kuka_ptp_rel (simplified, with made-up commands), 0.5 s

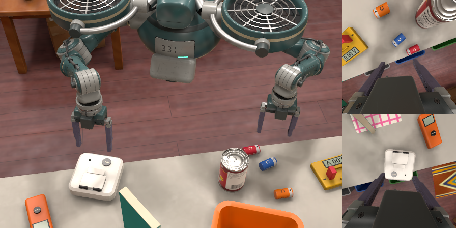R joints 86 26 -59 66 69 -108 36, 457 -184 151, 14 0 -99, -3 -100 0, 80. L joints 53 73 -35 111 86 -111 32, 290 334 109, 0 0 -100, 0 -100 0, 80. Torso joints 402. Camera 1251 162 1264, -64 -10 -76, -15 99 0

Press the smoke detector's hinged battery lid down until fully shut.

END
